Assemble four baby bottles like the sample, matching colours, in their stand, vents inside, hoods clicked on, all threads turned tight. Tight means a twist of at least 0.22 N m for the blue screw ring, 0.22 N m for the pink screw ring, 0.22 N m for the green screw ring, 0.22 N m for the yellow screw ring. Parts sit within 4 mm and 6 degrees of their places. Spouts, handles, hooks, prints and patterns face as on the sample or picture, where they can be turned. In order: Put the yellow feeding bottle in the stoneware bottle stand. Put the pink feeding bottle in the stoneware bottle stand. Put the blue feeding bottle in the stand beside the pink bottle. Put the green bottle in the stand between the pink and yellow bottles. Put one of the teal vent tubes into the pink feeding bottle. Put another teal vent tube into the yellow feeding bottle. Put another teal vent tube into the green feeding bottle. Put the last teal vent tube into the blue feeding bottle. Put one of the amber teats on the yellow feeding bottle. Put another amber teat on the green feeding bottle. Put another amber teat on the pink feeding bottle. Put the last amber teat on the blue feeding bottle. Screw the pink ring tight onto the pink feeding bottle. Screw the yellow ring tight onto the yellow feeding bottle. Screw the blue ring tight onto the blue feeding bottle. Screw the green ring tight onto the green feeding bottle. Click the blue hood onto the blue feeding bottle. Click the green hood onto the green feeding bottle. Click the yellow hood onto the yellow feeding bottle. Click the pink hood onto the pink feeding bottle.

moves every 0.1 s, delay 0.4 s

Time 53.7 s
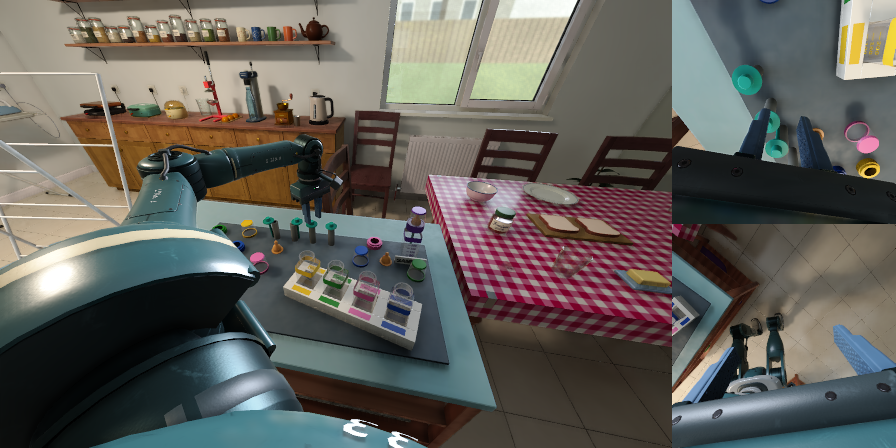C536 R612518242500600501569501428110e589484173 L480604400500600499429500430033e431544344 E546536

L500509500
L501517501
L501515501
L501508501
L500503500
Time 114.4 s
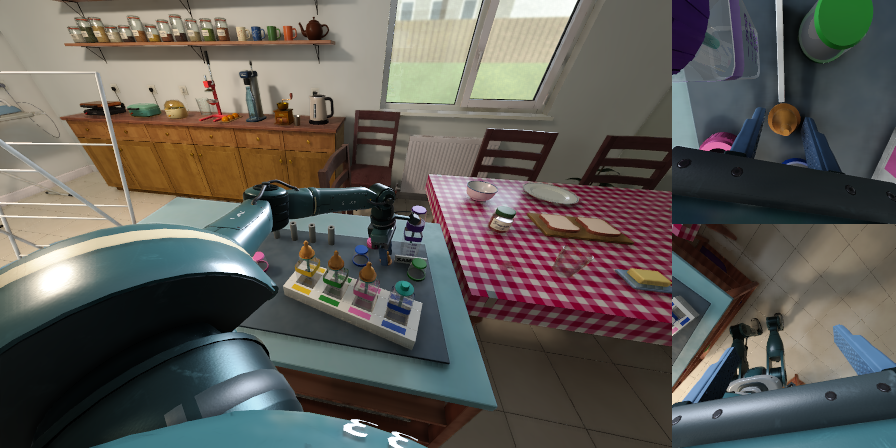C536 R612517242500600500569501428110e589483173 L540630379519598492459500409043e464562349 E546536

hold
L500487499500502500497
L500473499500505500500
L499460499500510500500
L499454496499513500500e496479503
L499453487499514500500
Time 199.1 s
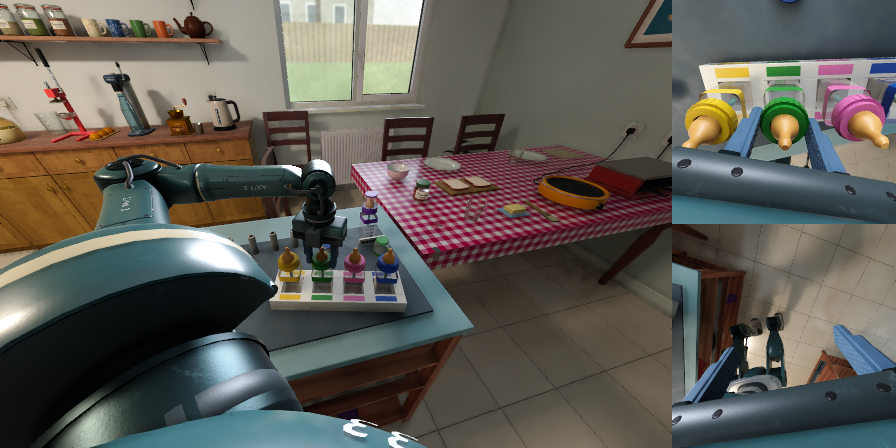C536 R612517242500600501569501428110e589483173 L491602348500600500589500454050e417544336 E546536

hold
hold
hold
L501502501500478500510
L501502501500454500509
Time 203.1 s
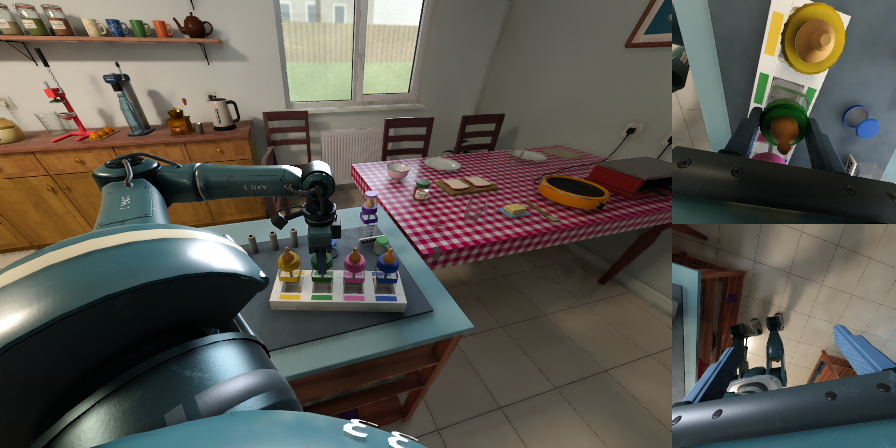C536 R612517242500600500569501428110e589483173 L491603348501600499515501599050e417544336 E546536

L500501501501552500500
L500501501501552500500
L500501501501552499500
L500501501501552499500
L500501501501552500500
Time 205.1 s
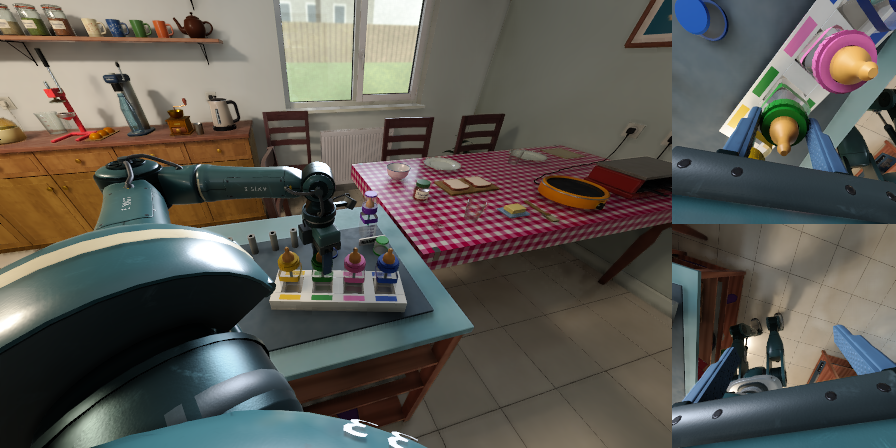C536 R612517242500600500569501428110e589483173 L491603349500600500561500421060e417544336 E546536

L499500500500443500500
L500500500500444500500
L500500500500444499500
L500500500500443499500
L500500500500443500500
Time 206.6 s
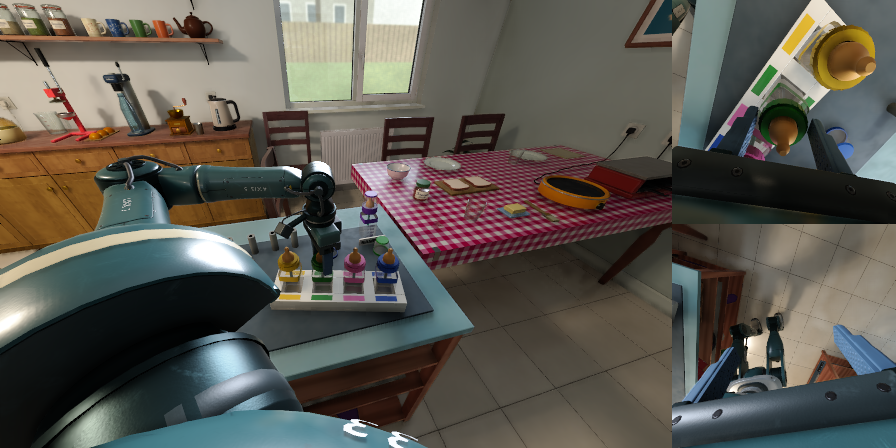C536 R612517242500600500569501428110e589483173 L491603349501600500449501586059e417545336 E546536

L500500500500530500500
L500501500500550500500
L500501500500554500500
L500501500500555500495
L500501500500555500500
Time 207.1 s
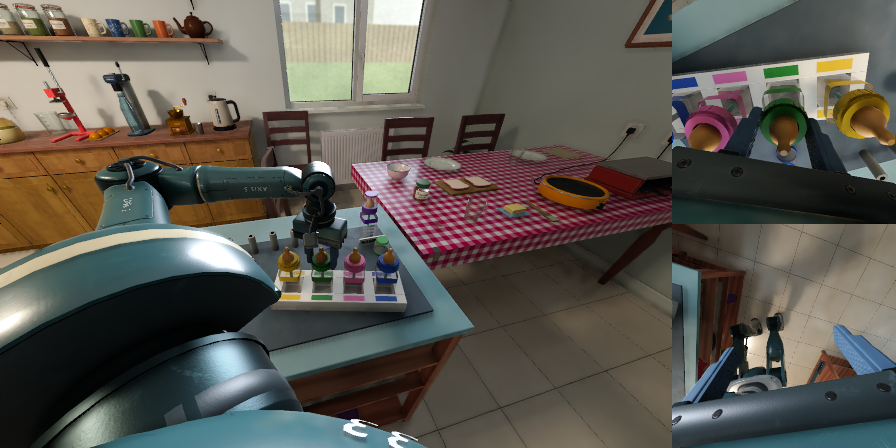C536 R612517242500600501569501428110e589483173 L491603349500600500410500543051e417545336 E546536

L500501501500554500500
Re500500500 L500501501500554500500e500496500
L500501501501554500500
L500501501501555500500
L500501501501555500500
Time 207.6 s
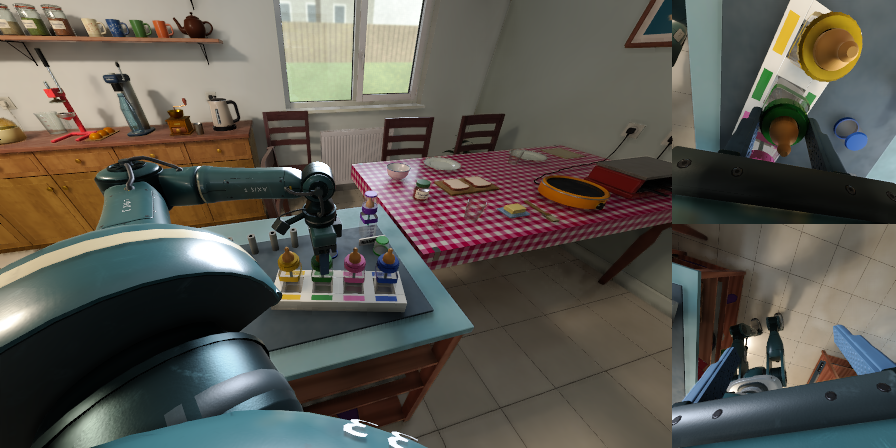C536 R612517242500600501569501428110e589483173 L491603348501600499497501600050e417545336 E546536

L500501501501554500500
L500501501501554500500
L500501501501554500500
L500501502501555500500
L501501501501556500500
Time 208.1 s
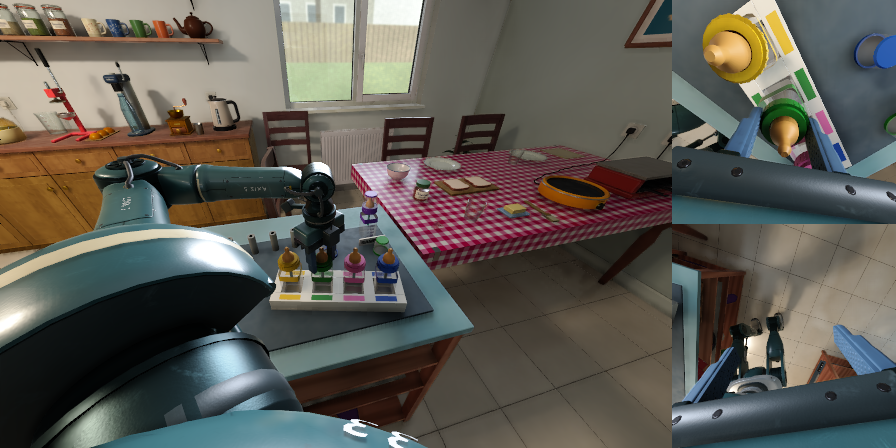C536 R612517242500600501569501428110e589483173 L491603348501600499576500565050e417544336 E546536

L501501500500556500500
L500501499500553500500
L500501500500539500500
L500500500500525500500
L500500500500512500500
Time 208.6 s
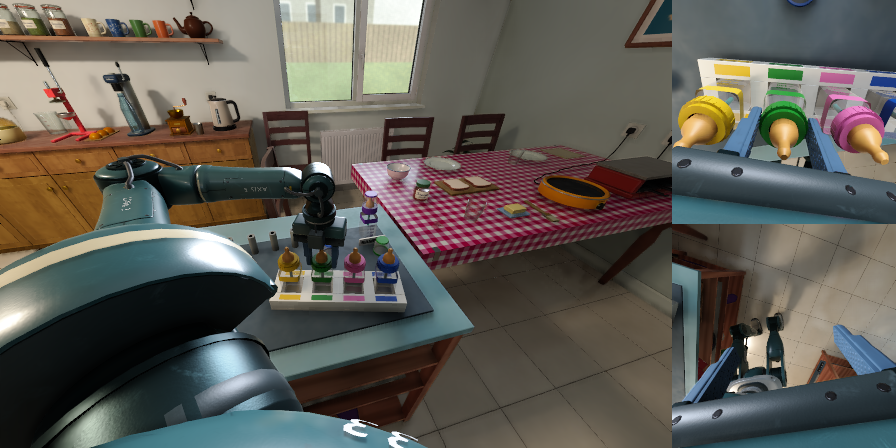C536 R612517242500600500569501428110e589483173 L491603349500600500593499463051e417544336 E546536

hold
hold
L500500500500508501500
L499500500500514501500
L500500500500512500500
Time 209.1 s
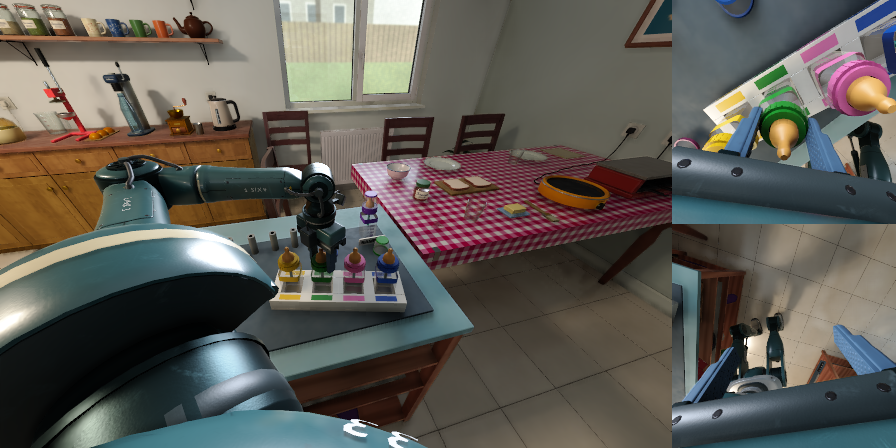C536 R612517242500600500569501428110e589483173 L491604349501600500571499430050e417544336 E546536

hold
hold
L499500500500502500510
hold
hold
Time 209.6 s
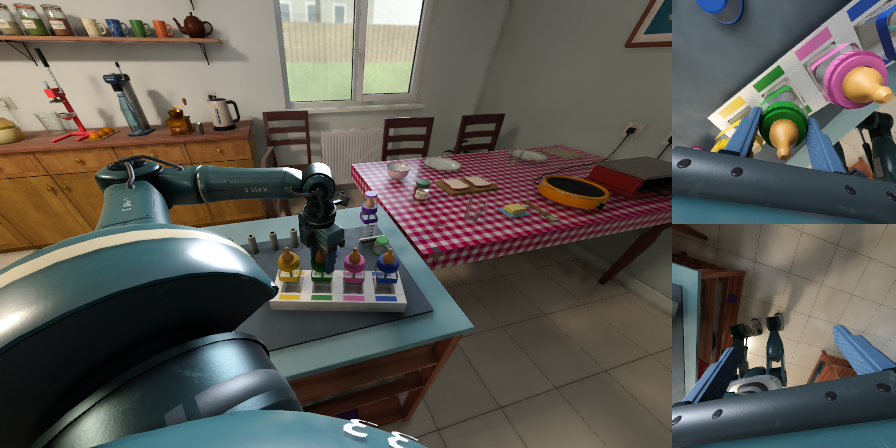C536 R612517242500600500569501428110e589483173 L491604349500600500562499422050e417545336 E546536

hold
L501498500
L500486500
L500472501500499500500
L500463505500494500500
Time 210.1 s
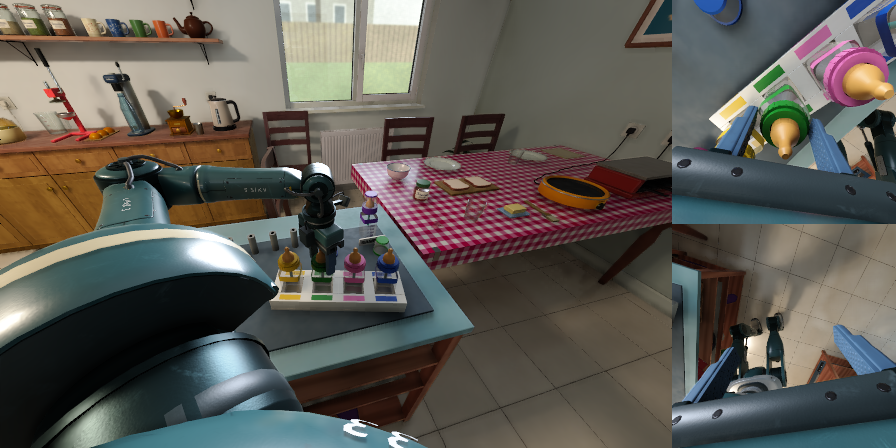C536 R612517242500600500569501428110e589483173 L491604349501600500561499421060e417545336 E546536

L501463512500489500507
L502476525500486500500
L503494537500485500500
L504510545500483500500e514503510
L504520548500482500500e516502511
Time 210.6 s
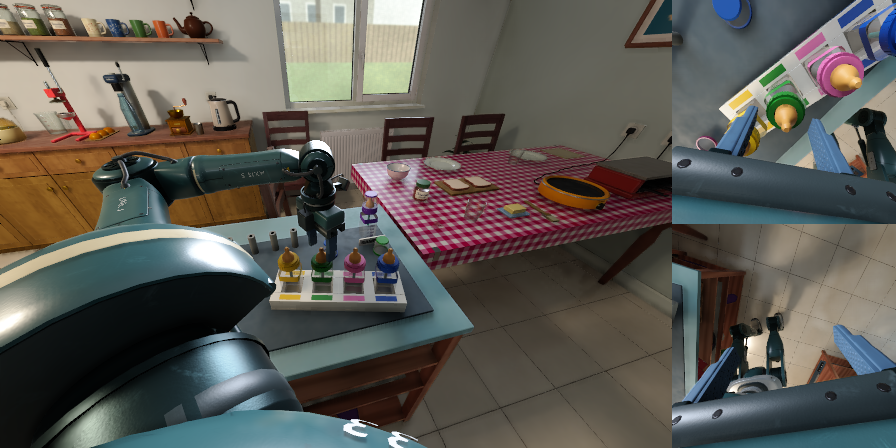C536 R612517242500600501569501428110e589483173 L491589351501600500567499426061e417543337 E546536

L504527548500481500500e518506510
L504532545500481500500e519509510
L504538539501481500500
L503542532501482500500
L502541520501485500500
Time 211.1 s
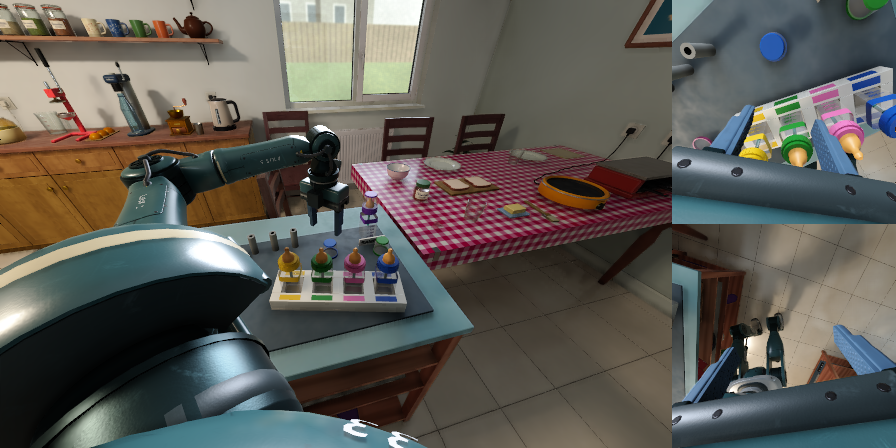C536 R612517242500600501569501428110e589483173 L493593372501600499585499447067e423545340 E546536

L501534510501488500500
L500520504501493500500
hold
hold
hold
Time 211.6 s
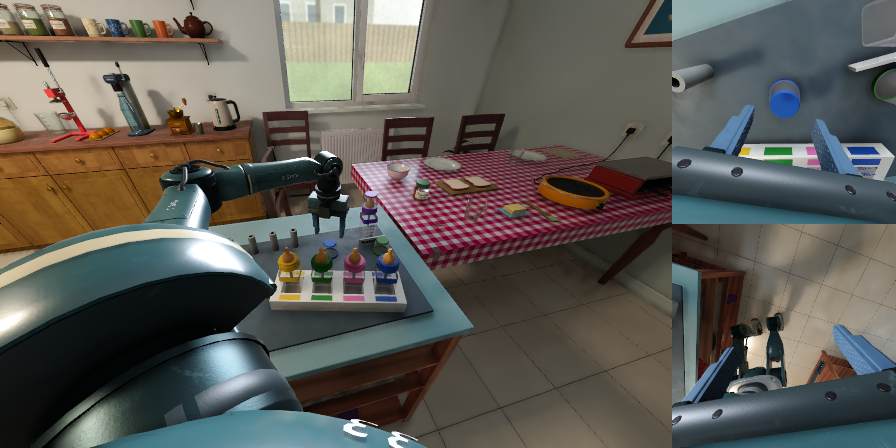C536 R612518242500600500569501428110e589483173 L495613388500600499597499477067e433550345 E546536

L501514500
L502529499
L501535499
L501532500
L500521500
L500511500
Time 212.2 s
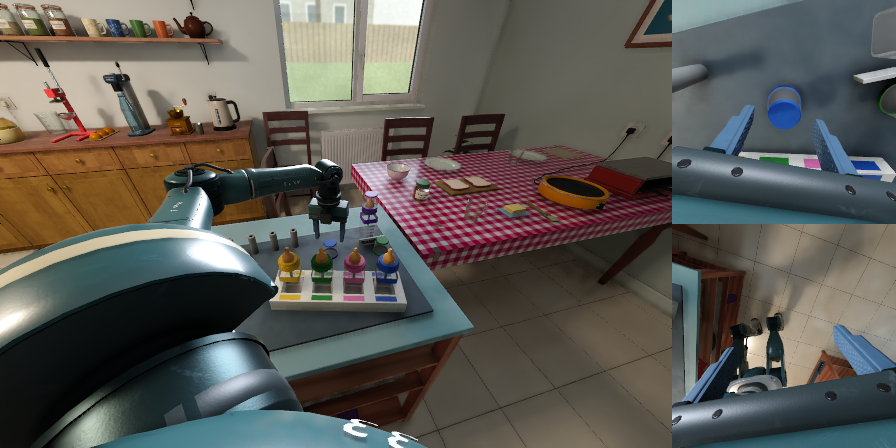C536 R612518242500600501569501428110e589483173 L495620388500600500598500481067e435554345 E546536

hold
hold
L500499500500500500482
L500500500
hold
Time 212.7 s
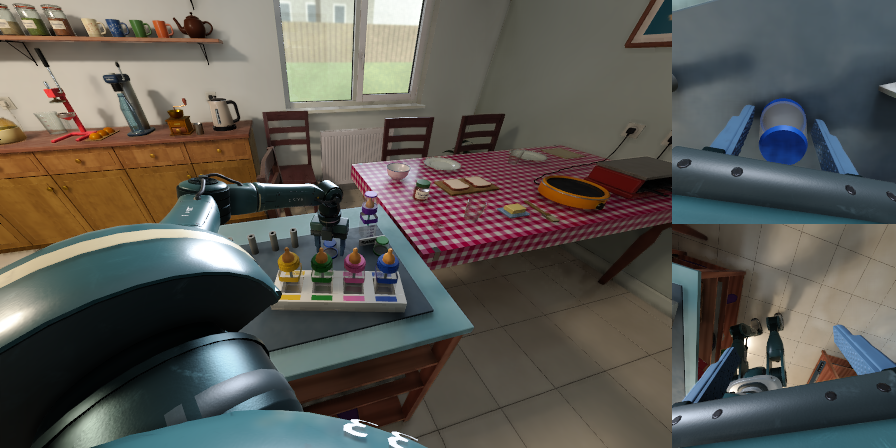C536 R612518242500600500569501428110e589483173 L495632388500600500598500480067e436557345 E546536

hold
hold
L500500500500500500497
hold
L500500500500500500496
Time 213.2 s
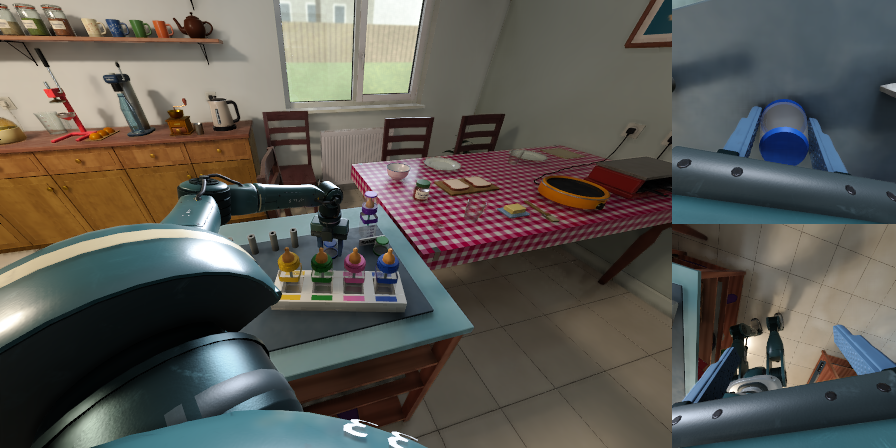C536 R612518242500600500569501428110e589483173 L495632388500600500598499480051e436557345 E546536

L500500500500500500509
L500498500500500500490
L501487499500497500500
L502473497500493500500
L506465492500490500500
L506476493500493500503
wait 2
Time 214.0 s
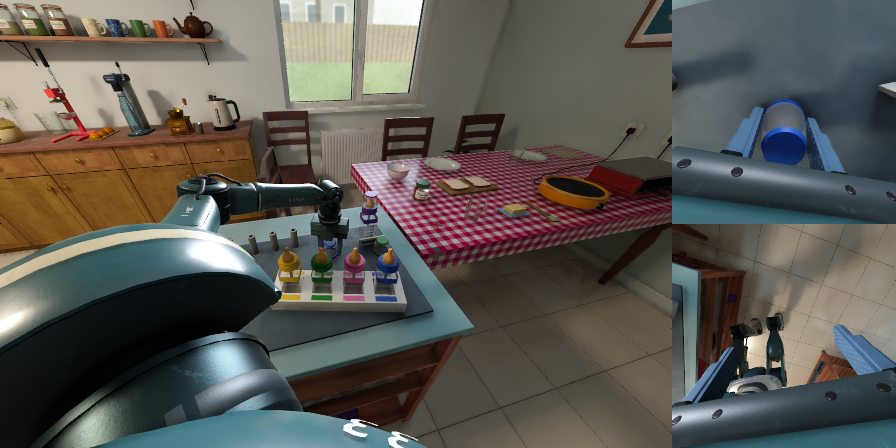C536 R612518242500600500569500428110e589483173 L495630388500600500598500482047e436556345 E546536

L500500500
hold
L500500500500500500518
L500499500500498500500
L500497500500495500500
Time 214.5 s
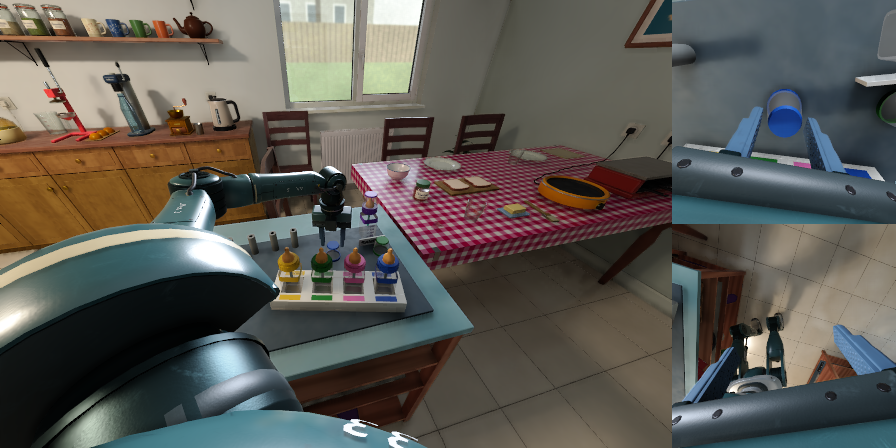C536 R612518242500600500569500428110e589483173 L497620386500600500600500491049e434553345 E546536

L500495500500491500500
L500494499500489500500
L500495499500490500500
L500496499500492500500
L500497500500495500500
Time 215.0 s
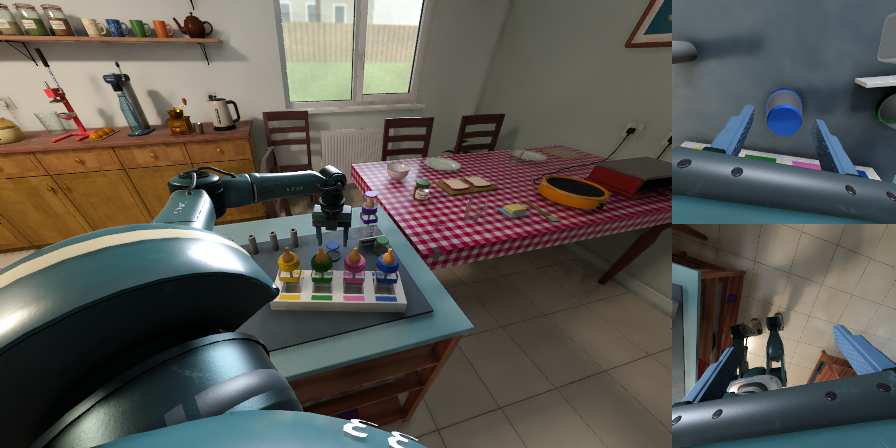C536 R612518242500600500569501428110e589483173 L497619386500600500600500496067e434553345 E546536

hold
hold
hold
L500514500
L501527499
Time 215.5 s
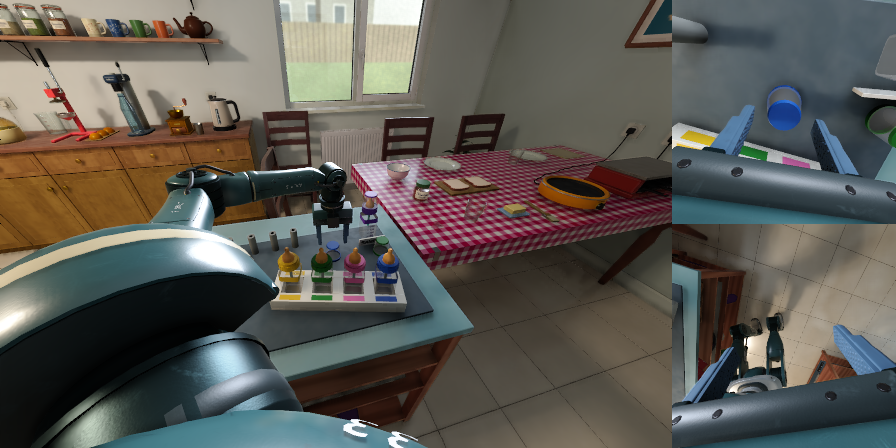C536 R612518242500600500569501428110e589483173 L497617385500600500599500511067e434553345 E546536

L500532499
L500529500
L500520500
L500510500
L500503500
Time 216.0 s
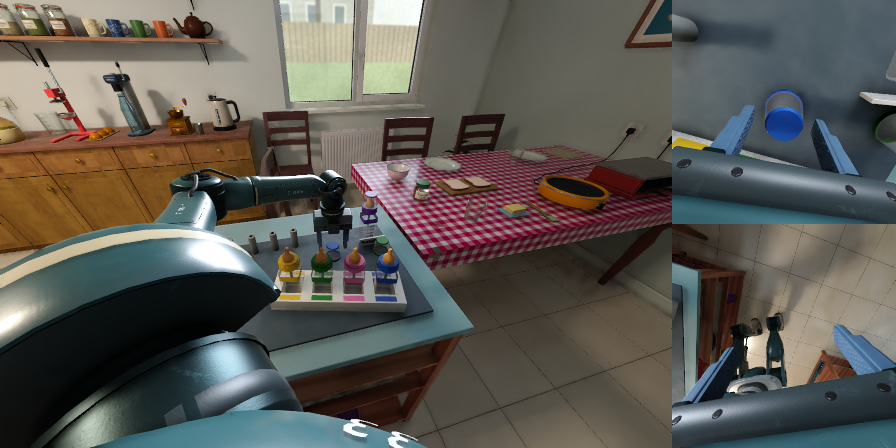C536 R612518242500600500569501428110e589483173 L497624385500600500599500511067e435554345 E546536

hold
hold
L500500500500500501482
hold
L500500500500500500500
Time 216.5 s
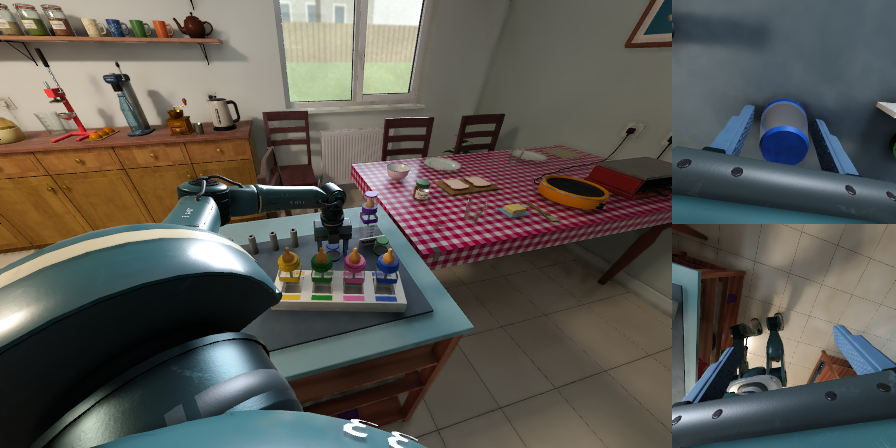C536 R612518242500600500569501428110e589483173 L497632385500600500599500511067e436557345 E546536

hold
hold
L500500500500500500497
hold
L500500500500500500496
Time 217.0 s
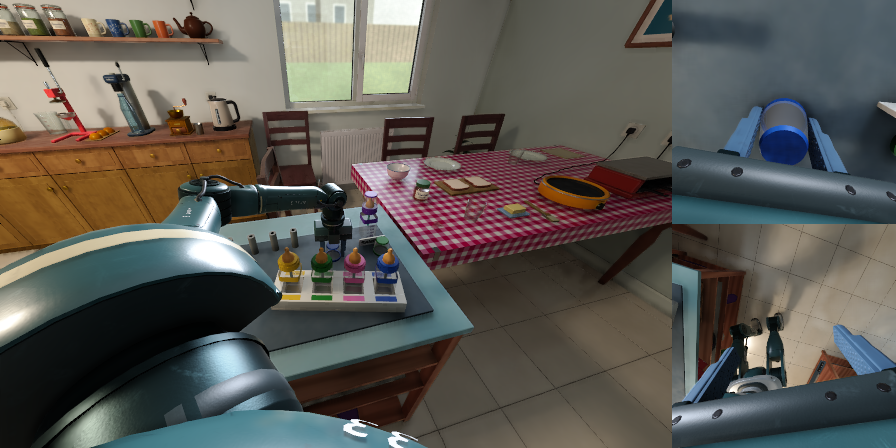C536 R612518242500600500569501428110e589483173 L497632385500600500599500511051e436557345 E546536

L500500500500500500490
L500498500
L501489500500498500500
L501488500500498500503
L500494499500499500500
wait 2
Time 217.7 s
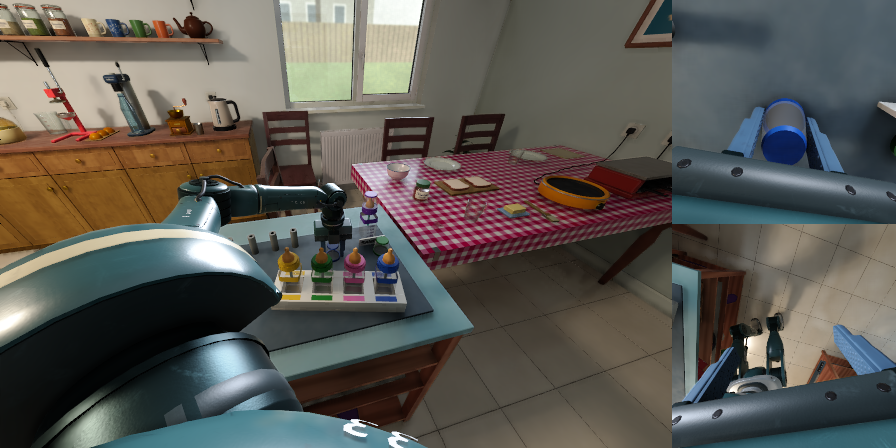C536 R612518242500600500569501428110e589483173 L497632385500600500599500511046e436557345 E546536

L500500500
L500500500500500500513
hold
hold
hold
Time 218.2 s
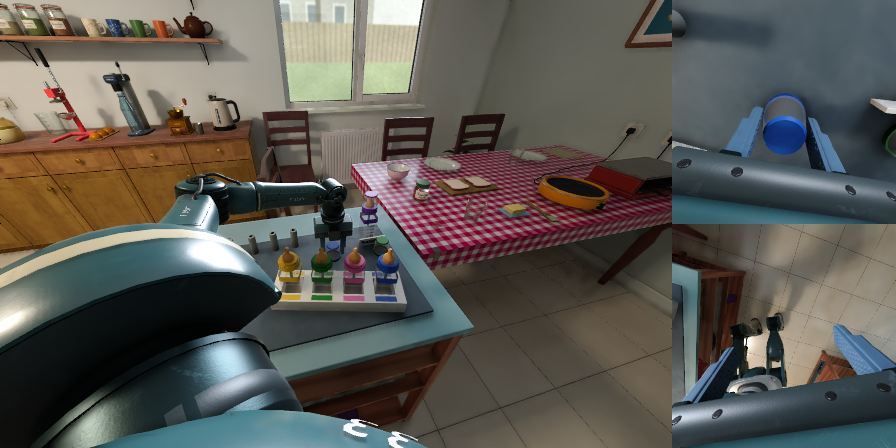C536 R612518242500600500569501428110e589483173 L497629385500600500599500513049e436556345 E546536

L500501500
L499505501500502500500
L499508501
L499508501
L500506501
hold
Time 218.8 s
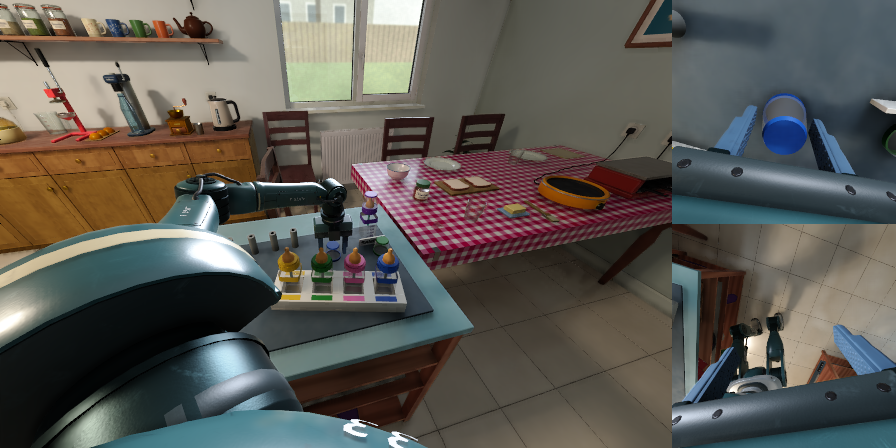C536 R612518242500600500569501428110e589483173 L497629385500600500599500512062e436556345 E546536

L500501500
L500500500500500500497
hold
L500500500
L500501500500500500497
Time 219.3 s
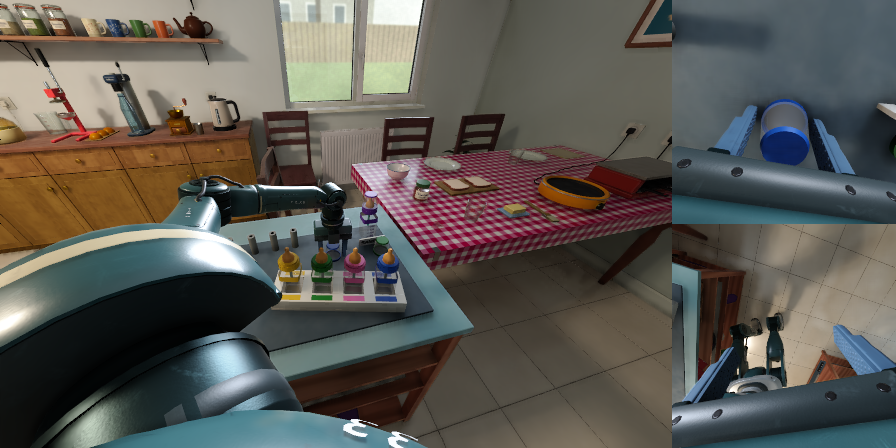C536 R612518242500600500569501428110e589483173 L497632385500600500599500511062e436557345 E546536

hold
L500500500500500500497
hold
L500500500500500500497
hold
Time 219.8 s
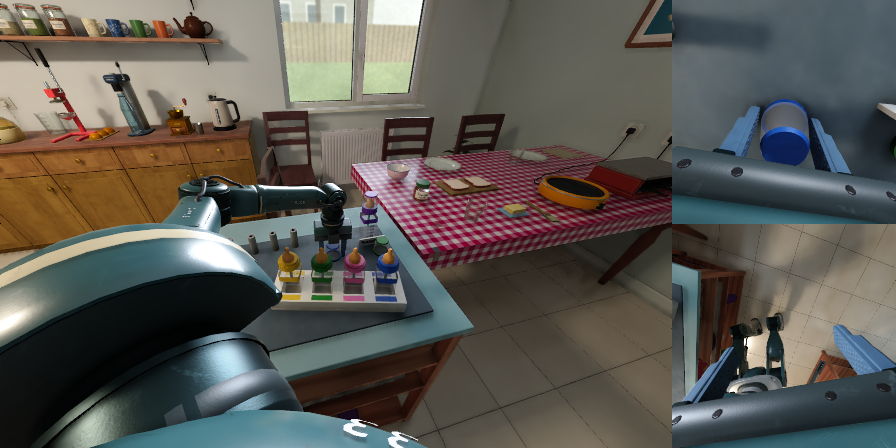C536 R612518242500600500569501428110e589483173 L497632385500600500599500511056e436557345 E546536

L500500500500500500497
hold
hold
L500500500500500500497
hold
hold
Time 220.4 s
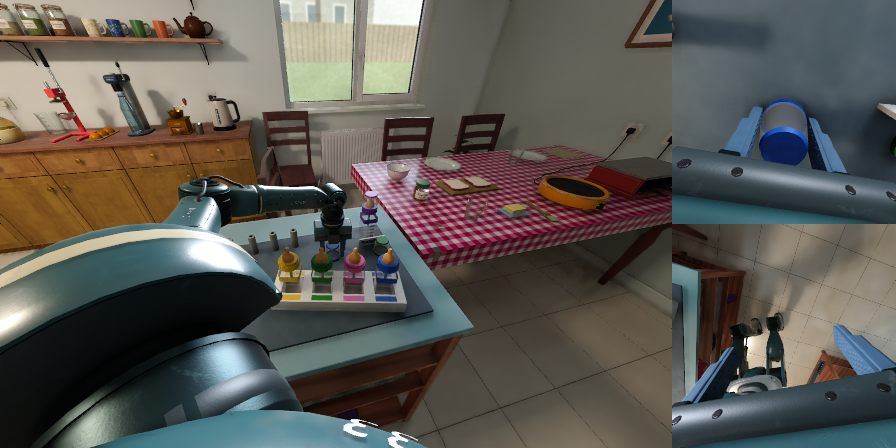C536 R612518242500600500569501428110e589483173 L497632385500600500599500511050e436557345 E546536

hold
L500487499500498500500
L502473497500495500500
L507462492500491500500
L512457487500487500500
L517457481500485500500
L521460477500486500500
L524464473500486500500
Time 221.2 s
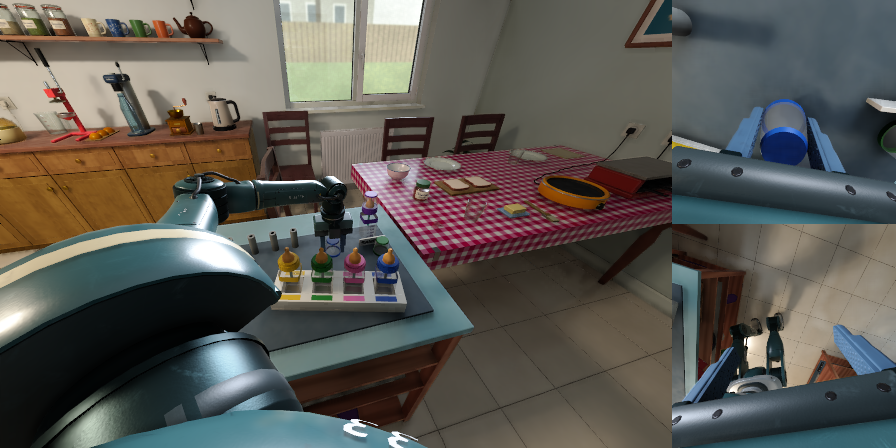C536 R612518242500600500569501428110e589483173 L498622384500600500598500518049e435555345 E546536

L525467472500486500500
L527470470500486500500
L528470469500485500500
L528471469499485500500
L528473469499486500500
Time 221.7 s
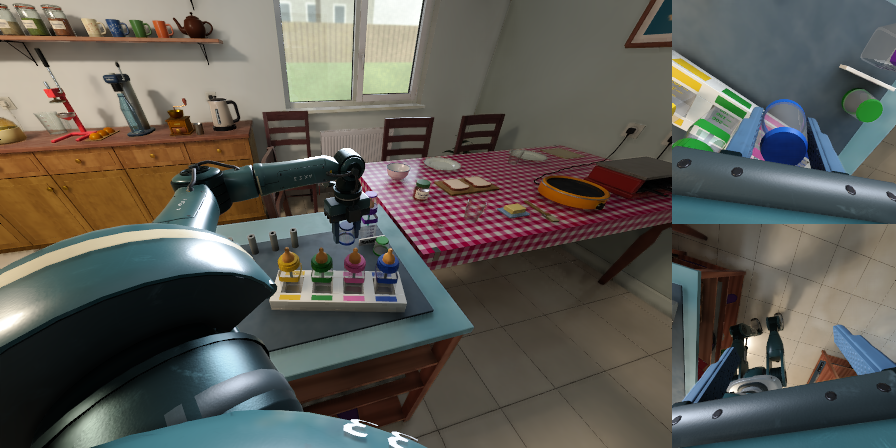C536 R612518242500600500569500428110e589483173 L508603373500600501591500541049e437551346 E546536

L529477469500486500500e528493506
L527484470500487500500
L521498477500489500500
L514511486500492500500
L506521493
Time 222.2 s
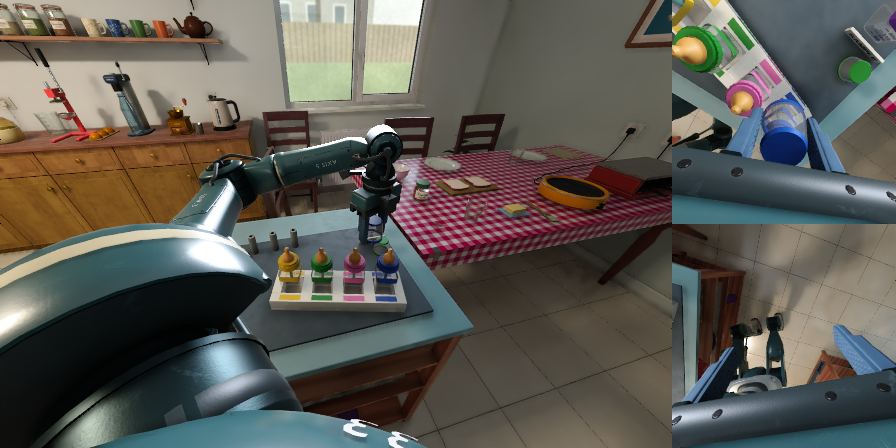C536 R612518242500600500569500428110e589483173 L525587354500600500575500566049e452549350 E546536

L502524498500498499500
L500517500
L499506501500500500497
L500500500
hold
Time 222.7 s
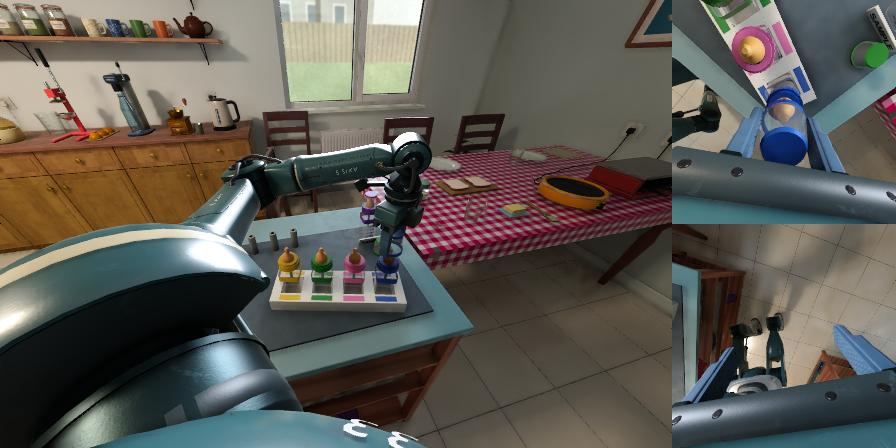C536 R612518242500600500569501428110e589483173 L531591347499600500567500574049e458550351 E546536

hold
hold
L501505500503500504500
L502510499507500508500
L502511499507500508505
L501508500505500505500e508495501
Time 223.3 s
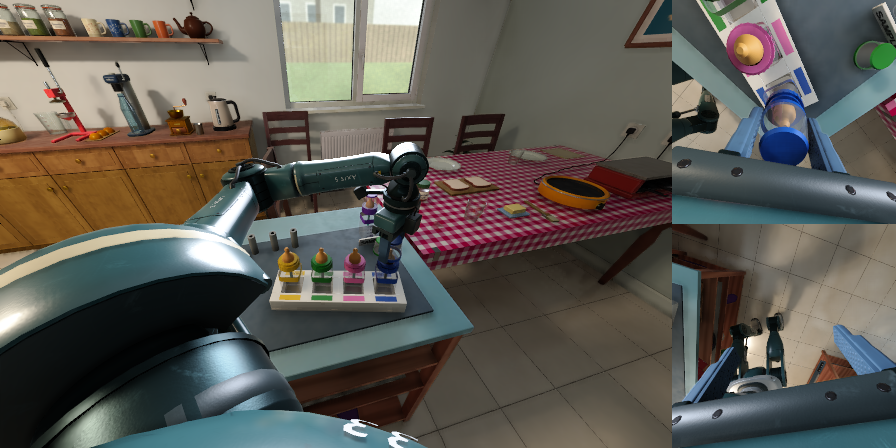C536 R612518242500600500569501428110e589483173 L531594347500600500567500575050e457552350 E546536

L498504502e501492501
L497502503499500499500e494493501
L497503502494500494500e484498500
L499503501491500490500
L500503499493500492500
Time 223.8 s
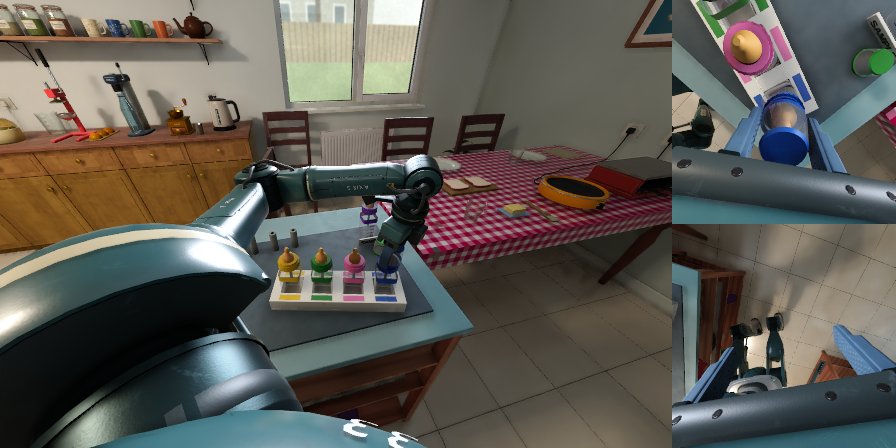C536 R612518242500600500569501428110e589483173 L532598347490599509567500575051e463552351 E546536

L502503498
hold
hold
hold
L500501500500500500525
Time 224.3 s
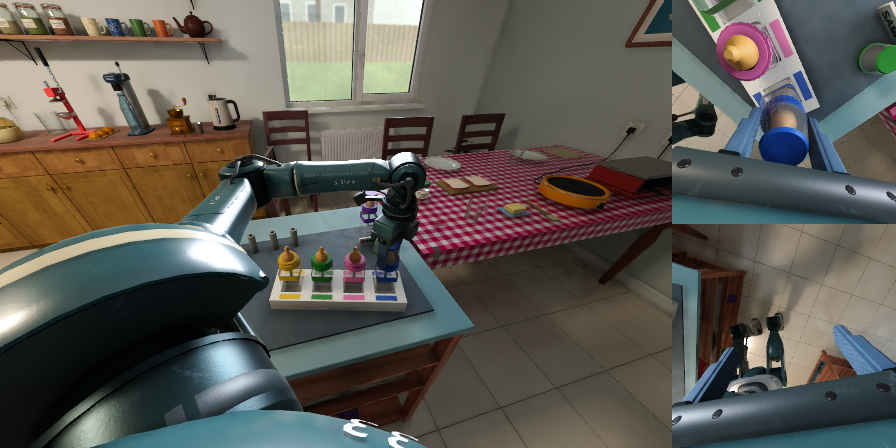C536 R612517242500600500569500428110e589483173 L531598348500600500567500575051e456550351 E546536

hold
hold
hold
hold
hold
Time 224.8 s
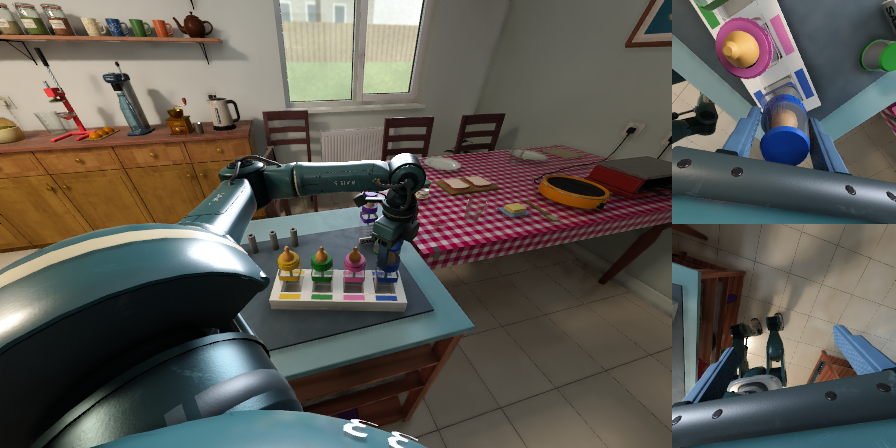C536 R612517242500600500569501428110e589483173 L531599347500600500567500575058e456550351 E546536

L500502500
L500513500
L500524500
L500523500
L500517500
L500514500
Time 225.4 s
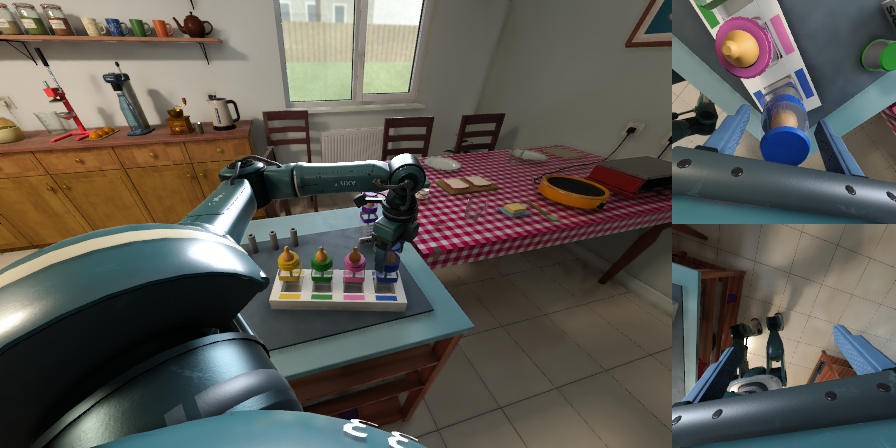C536 R612517242500600500569501428110e589483173 L531599347500600500567500575076e456550351 E546536

L500517500
L499521500
hold
L498507500
L498492499499500502485
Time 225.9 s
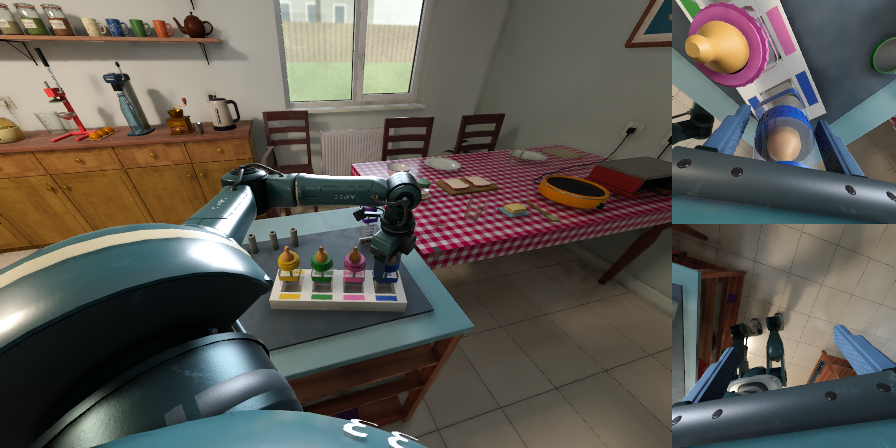C536 R612517242500600501569501428110e589483174 L532608347501600500567499575076e456554350 E546536

L499478500
L499469500
L499478499
L500492500
hold
